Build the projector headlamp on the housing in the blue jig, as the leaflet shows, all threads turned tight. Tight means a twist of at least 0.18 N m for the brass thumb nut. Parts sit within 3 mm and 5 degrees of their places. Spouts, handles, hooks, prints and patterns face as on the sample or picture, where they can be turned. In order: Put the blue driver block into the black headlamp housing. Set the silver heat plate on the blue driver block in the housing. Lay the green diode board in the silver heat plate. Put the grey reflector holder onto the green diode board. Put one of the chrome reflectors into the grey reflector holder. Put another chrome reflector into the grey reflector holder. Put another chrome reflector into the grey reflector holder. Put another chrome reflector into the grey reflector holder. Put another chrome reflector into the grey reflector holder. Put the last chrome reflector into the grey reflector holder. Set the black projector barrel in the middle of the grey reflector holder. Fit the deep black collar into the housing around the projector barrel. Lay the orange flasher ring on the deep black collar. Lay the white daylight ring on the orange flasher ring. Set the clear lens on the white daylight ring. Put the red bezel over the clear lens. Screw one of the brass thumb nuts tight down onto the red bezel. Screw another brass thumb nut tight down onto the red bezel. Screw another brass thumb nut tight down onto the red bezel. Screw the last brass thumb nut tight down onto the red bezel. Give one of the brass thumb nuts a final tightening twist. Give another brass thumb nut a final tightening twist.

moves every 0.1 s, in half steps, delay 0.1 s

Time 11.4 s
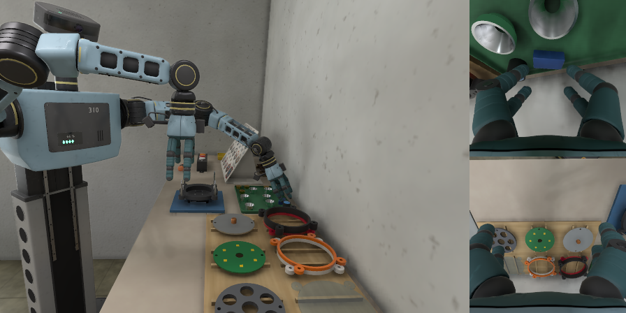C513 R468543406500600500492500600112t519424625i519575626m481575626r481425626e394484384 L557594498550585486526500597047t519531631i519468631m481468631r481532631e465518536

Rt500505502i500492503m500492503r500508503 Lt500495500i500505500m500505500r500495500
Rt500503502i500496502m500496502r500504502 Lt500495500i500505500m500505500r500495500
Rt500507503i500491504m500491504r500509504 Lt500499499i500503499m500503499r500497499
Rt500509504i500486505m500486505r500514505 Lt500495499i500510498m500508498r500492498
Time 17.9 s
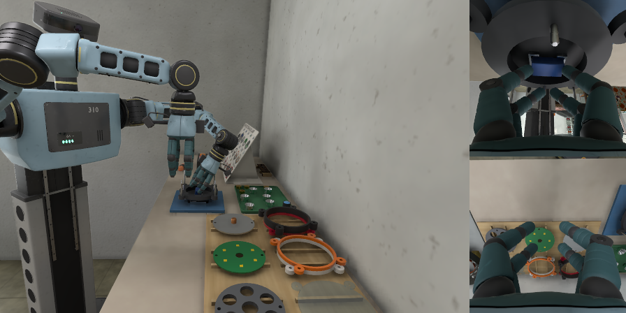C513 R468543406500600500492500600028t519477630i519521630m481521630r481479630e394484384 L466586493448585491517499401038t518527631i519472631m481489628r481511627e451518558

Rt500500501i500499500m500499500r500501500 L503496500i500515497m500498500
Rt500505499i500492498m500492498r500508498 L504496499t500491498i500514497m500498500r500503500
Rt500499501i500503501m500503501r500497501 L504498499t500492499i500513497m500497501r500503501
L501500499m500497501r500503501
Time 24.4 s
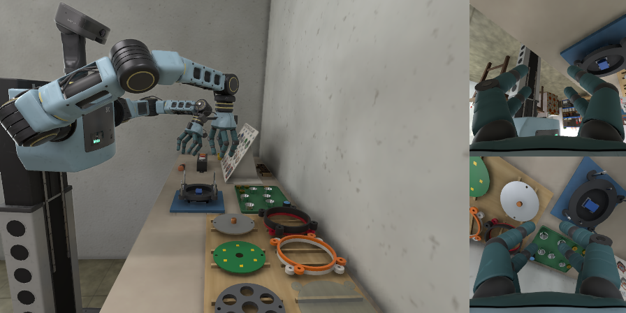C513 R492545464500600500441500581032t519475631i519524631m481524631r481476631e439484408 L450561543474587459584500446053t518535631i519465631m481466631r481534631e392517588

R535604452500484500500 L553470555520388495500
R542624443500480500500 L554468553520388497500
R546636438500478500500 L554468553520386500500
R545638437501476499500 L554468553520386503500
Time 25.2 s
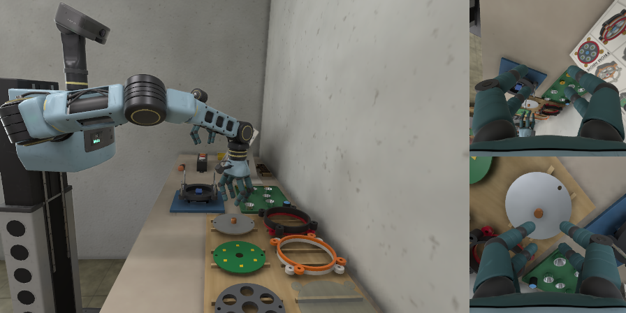C513 R505581449500600500426500567032t519475631i519524631m481524631r481476631e447503402 L468552561517596476580501560053t518535631i519465631m481466631r481534631e385518589

hold
L504496504503486500500
hold
L497498497
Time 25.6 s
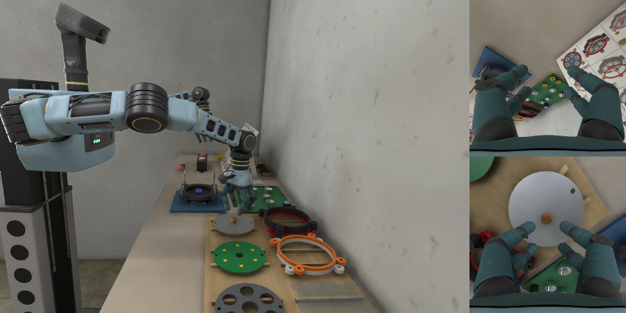C513 R506586447500600500424500565032t519475631i519524631m481524631r481476631e448507402 L471550564519597482566500575053t518535631i519465631m481466631r481534631e388516589

hold
R499502499
R499516499501498499500
R497532500
R496540499
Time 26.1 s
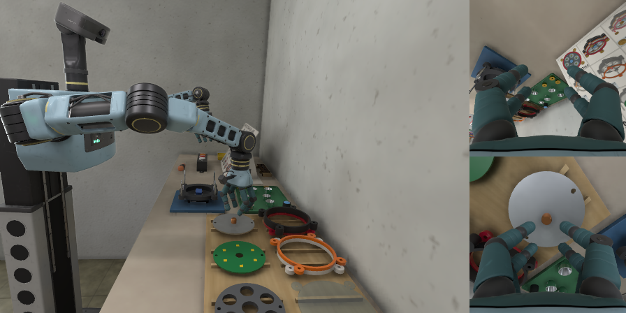C513 R506586447500600500424500565032t519475631i519524631m481524631r481476631e448508402 L471550564519597483566500575053t518535631i519465631m481466631r481534631e388516589

R497540497
R497528497e503528500
R497516497
hold
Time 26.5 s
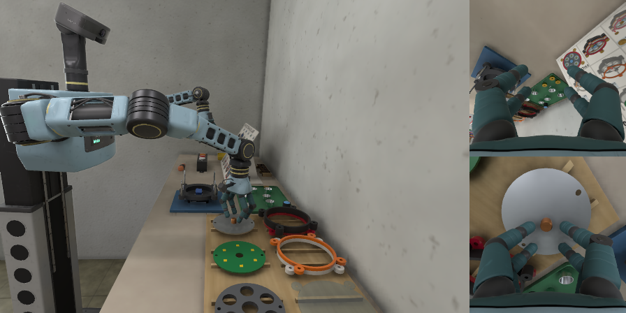C513 R506593447500600500424500565032t519475631i519524631m481524631r481476631e448512402 L471550564519597483566500575053t518535631i519465631m481466631r481534631e387516589

Rt500505500i500495500m500495500r500505500
hold
Rt500505500i500495500m500495500r500505500
Rt500505500i500495500m500495500r500505500
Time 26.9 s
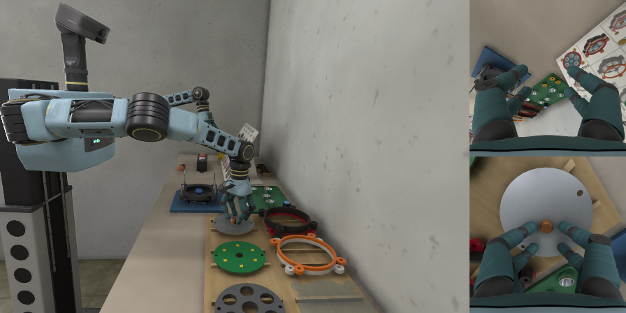C513 R506594447500600500424500565026t519479631i519521631m481521631r481479631e448513402 L471550564519597483566500575053t518535631i519465631m481466631r481534631e387516589

Rt500505500i500495500m500495500r500505500
Rt500505500i500495500m500495500r500505500
Rt500500499i500495500m500495500r500505500
Rt500499500i500495500m500495500r500505500
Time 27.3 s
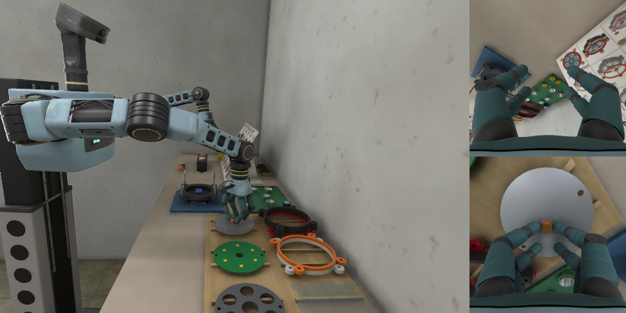C513 R506594446500600500424500565016t519484631i519516631m481516631r481484631e448513402 L471550564519597483566500575053t518535631i519465631m481466631r481534631e387516589

Ri500501500m500495500r500505500
Ri500501500m500495500r500505500
Rm500495500r500505500
Rm500495500r500505500
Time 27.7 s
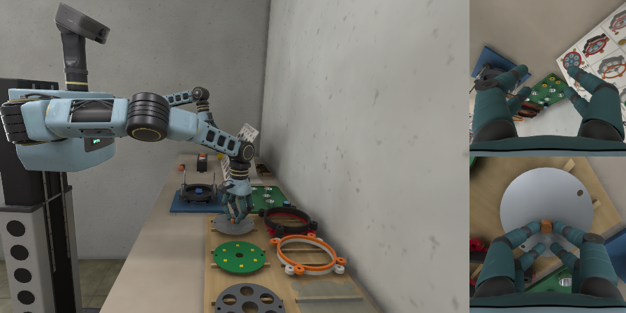C513 R506593447500600500424500565017t519482631i519515631m481511631r481489631e448513402 L471550564519597483566500575053t518535631i519465631m481466631r481534631e387516589

Rm500495500r500505500
Rt500506498i500492497m500494497r500506497
Rt500513495i500481492m500484491r500516491
Rt500519491i500472485m500475484r500525484
R499496499t500519491i500471484m500474483r500526483
R499482499i500472485m500475484r500525484
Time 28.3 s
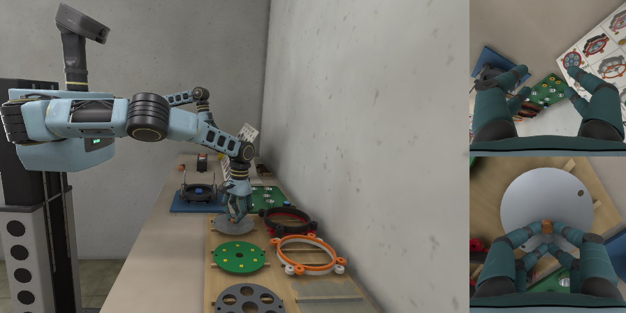C513 R506594447500600500424500565012t519485630i519513631m481505630r481495630e448513402 L471550564519597483566500575053t518535631i519465631m481466631r481534631e387516589

R497462500t500518492
R494434503t500516493i500475487m500478486r500522486
R487410510t500518492i500472485m500475484r500525484
R477390528
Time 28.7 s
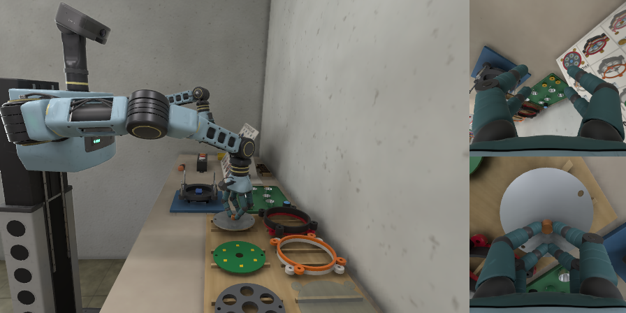C513 R506588447500600500424500565011t519485630i519513631m481505630r481495630e448508401 L471551564519597483566500575053t518535631i519465631m481466631r481534631e387516589

R464378546
R448388573
R434406592
R422440609
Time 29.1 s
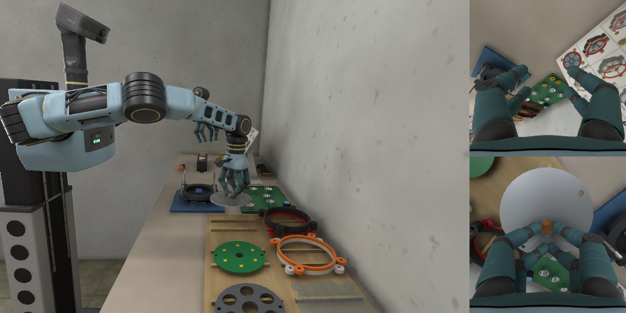C513 R501570455501600500424501565011t519485630i519513631m481505630r481495630e446498403 L471550564519597483566500575053t518535631i519465631m481466631r481534631e387516589

R415466619
R412486625
R410494626
R410498626
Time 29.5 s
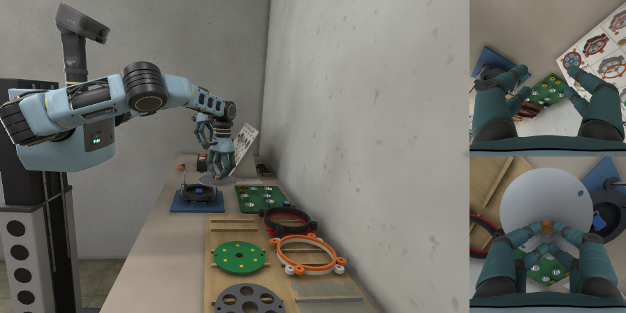C513 R488565474501600500424501565011t519485630i519513631m481505630r481495630e444495414 L471551564519597483566500575053t518535631i519465631m481466631r481534631e388516589

R413504623501500501500
R425528604
R442554578
R464566546
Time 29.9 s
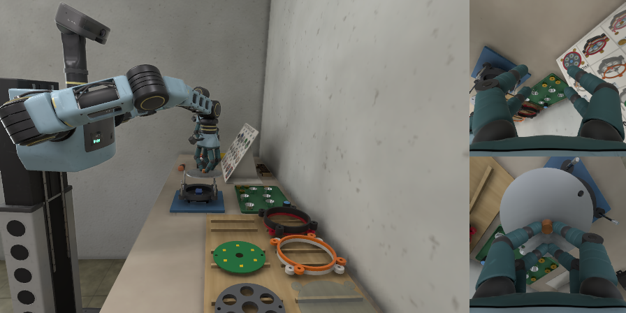C513 R475567493500600500424500565011t519486630i519513631m481505630r481495630e441498426 L471550564519597483566500575053t518535631i519465631m481466631r481534631e388516589

R481564521
R491542506
hold
hold
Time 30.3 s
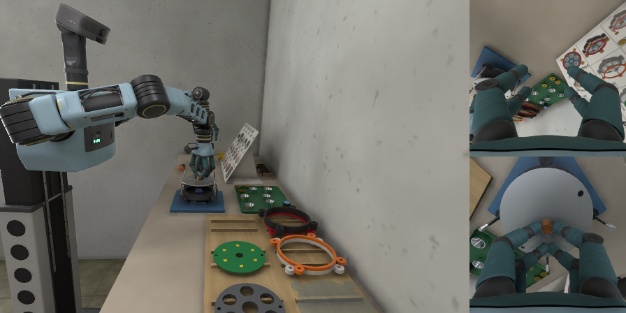C513 R472577497500600500424500565011t519486630i519513631m481505630r481495630e441502429 L471551564519597483566500575053t518535631i519465631m481466631r481534631e388516589

hold
R497498497
hold
hold
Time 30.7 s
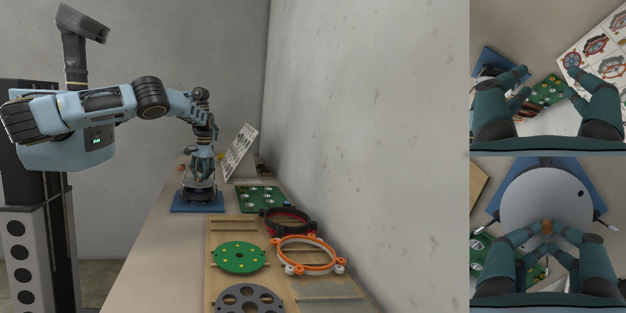C513 R472578497500600500424500565011t519486630i519513631m481505630r481495630e441502429 L471551564519597483566500575053t518535631i519465631m481466631r481534631e388516589

R496498496503500500500
R497502494504500501500
R497504494
R496506496
R497510497
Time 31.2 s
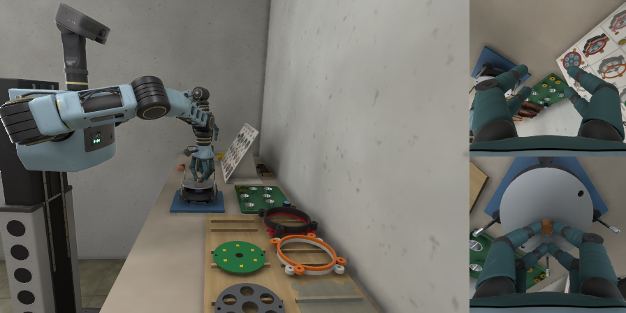C513 R472578497500600502424498565011t519486630i519513631m481505630r481495630e442502428 L471550564519597483566500575053t518535631i519465631m481466631r481534631e388516589

R497514497
R497518497
R497520497
R497524497
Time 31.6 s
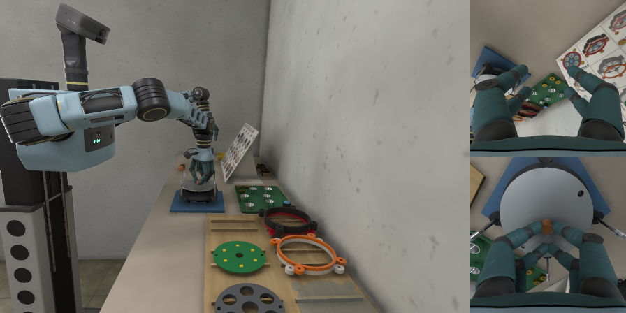C513 R472581497499600502424498565011t519486630i519513631m481505630r481495630e442504428 L471551564519597483566500575053t518535631i519465631m481466631r481534631e388516589

R497524497
R497516497e504522501
Re503516500
hold
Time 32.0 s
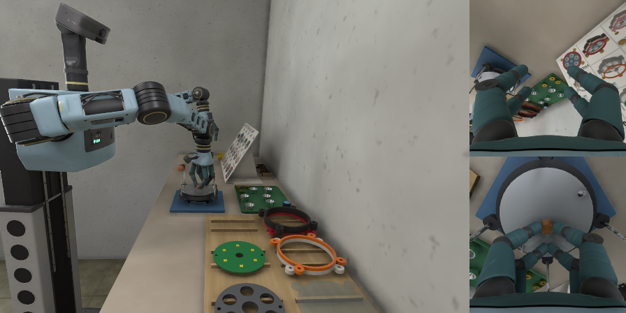C513 R472585497499600502424498565011t519486630i519513631m481505630r481495630e443507428 L471551564519597483566500575053t518535631i519465631m481466631r481534631e388516589

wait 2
R496500499t500513495i500478489m500481489r500519489
Rt500505499i500492497m500493497r500507497
Rt500499500i500501500m500501500r500499500
Rt500497500i500503500m500503500r500497500
R499500499t500495500i500505500m500505500r500495500
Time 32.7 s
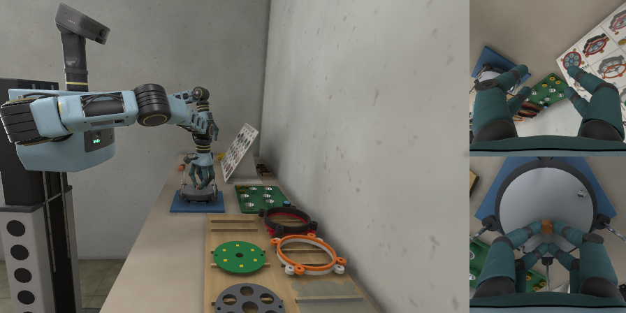C513 R472585497499600502424498565014t519484631i519515631m481507631r481493631e443507428 L471550564519597483566500575053t518535631i519465631m481466631r481534631e388517589

Rt500488500i500511500m500516500r500484500
Rt500490500i500509500
Rt500497500i500506500m500512500r500488500
Rm500506500r500494500
